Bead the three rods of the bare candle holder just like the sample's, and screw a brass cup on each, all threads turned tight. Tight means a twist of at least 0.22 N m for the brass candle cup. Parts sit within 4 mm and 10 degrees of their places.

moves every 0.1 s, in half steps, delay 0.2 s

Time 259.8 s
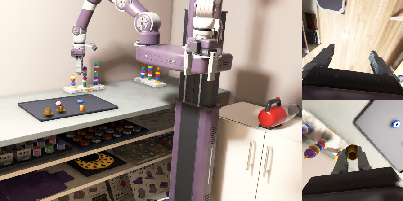C516 R401600750500600500510500400027e436486730 L543560548500600499569500427094e554452595

R478498526501462502500
R478498526501462502500
R480498525500464500500
R478496526500464500500
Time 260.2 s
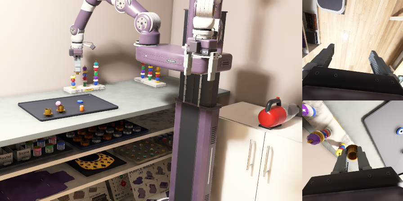C516 R396600755500600500536500407027e434490732 L543560548500600499569500427094e554452595

R480498525501462502500
R480498525501464502500
R485498521501472502500
R489498515500480500500
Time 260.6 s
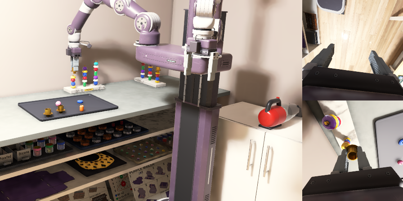C516 R391600761500600500561500421027e433495735 L543560548500600499569500427094e554452595

R494496507500488500500
R500496500
hold
hold
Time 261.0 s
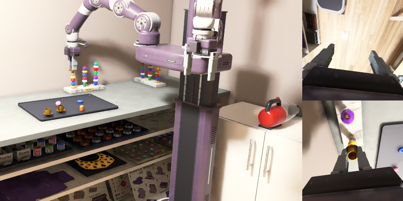C516 R388600764500600500571500430027e433497736 L543560548500600499569499427094e554452595

hold
hold
R503498501
hold
R503498501
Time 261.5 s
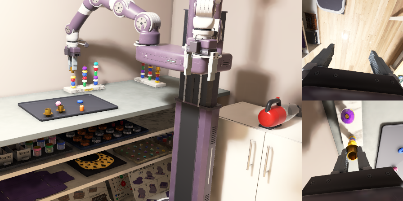C516 R388600764500600500571500429027e433497736 L543560548500600499569499427094e554452595

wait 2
R504504500
R507512502
R504514500
R503512501
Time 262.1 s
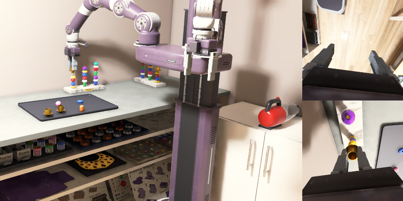C516 R389601764500600500571500429027e433499736 L543560548500600499569499427094e554452595

R502512499
R502512499501508502500
R503508501501544502500
R503506501500584500500
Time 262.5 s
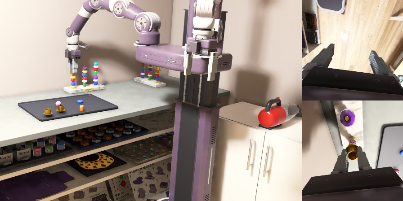C516 R389604764500600500570500429027e432500737 L543560548500600499569500427094e554452595

R503506501500604500500
R501506502500608500500
R501506502500606500500
R501506502500606500500
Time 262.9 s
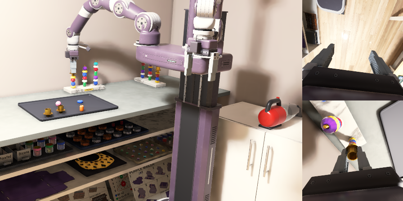C516 R389604764499600500515500401027e432500737 L543560548500600499569500427094e554452595

R501506504500606500500
R501506504500608500500
R501506504500608500500
R501506504500608500500
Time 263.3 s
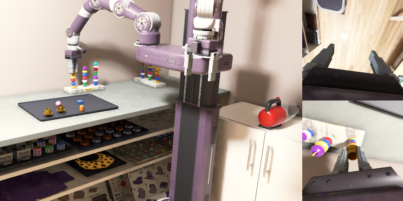C516 R389604764499600500438500421027e432501736 L543560548500600499569500427094e554452595

R501506504500608500500
R502506506500606500500
R504506505500606500500
R504506505502606499500
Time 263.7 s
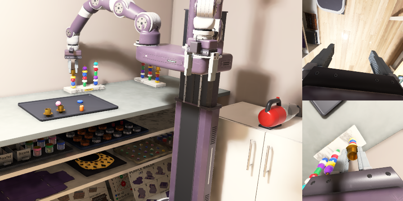C516 R389604764500600500400500492027e432501736 L543560548500600499569500427094e554452595

R504506505501606497500
R504506505500606500500
R504506505500606500500
R504506505502598499500
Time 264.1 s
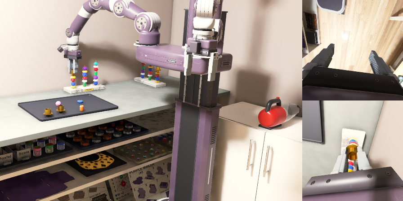C516 R389604764500600500425500566027e432501736 L543560548500600499569500427094e554452595

R506506504502562499500
hold
R505506502499504498500
hold
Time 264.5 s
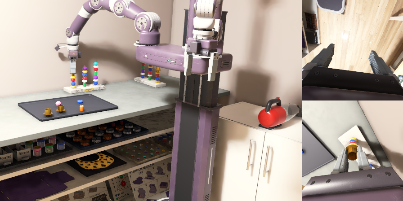C516 R388604764500600500473500596027e432501736 L543560548500600499569500427094e554452595

hold
R503502503
R503500501500500500510
R503498501
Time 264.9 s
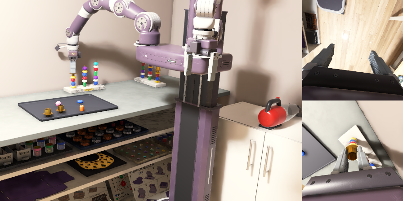C516 R388604764500600500474500597027e432501736 L543560548500600499569500427094e554452595

hold
hold
R504498499500492500500
R504498499500458500500
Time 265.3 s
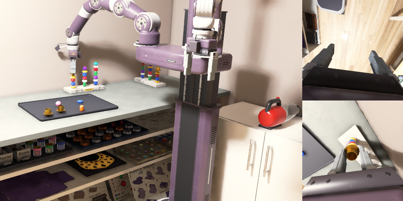C516 R388604764500600500474500597037e432501736 L543559548500600499569499427094e554452595

R502498499500422500500
R502498499500404500500
R502498499500400500500
R502496499500402500500
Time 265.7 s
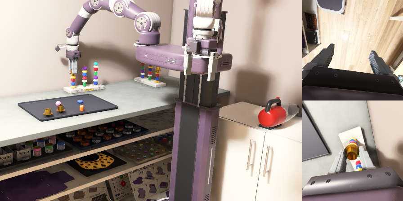C516 R389605764500600500430500571037e432501736 L543560548500600499569499427094e554452595

R502496499500402500500
R504498499498402501500
R504498499498402501500
R502498499500402500500
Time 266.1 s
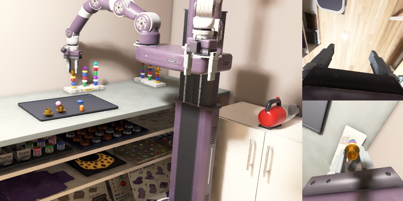C516 R389604764500600500400500503037e432501736 L543560548500600499569499427094e554452595

R502498499500402500500
R502498499500404500500
R502496499500402500500
R502496499500402500500
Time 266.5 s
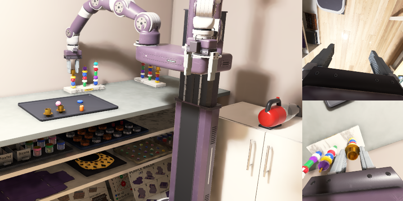C516 R389605764500600500425500434037e432501736 L543560548500600499569499427094e554452595

R502498499500402500500
R502498499500402500500
R502498499500402500500
R502498499500400500500
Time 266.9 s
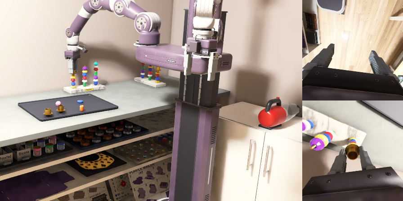C516 R388604764500600500491500400037e432501736 L543560548500600499569499427094e554452595

R504498499500400500500
R504498499498402501500
R504498500498402501500
R503498501500402500500
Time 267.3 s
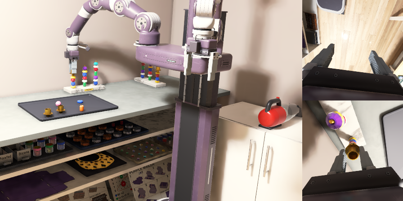C516 R388604764500600500563500422037e432501736 L543560548500600499569499427094e554452595

R502498499500410500500
R502498499500444500500
R502496499501482502500
hold
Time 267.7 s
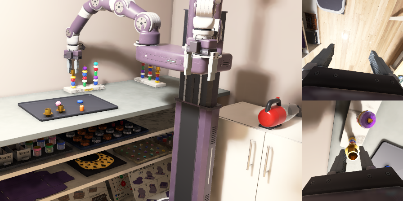C516 R389605764500600499596500473037e432502736 L543560548500600499569499427094e554452595

hold
R502498499500500500463
hold
hold
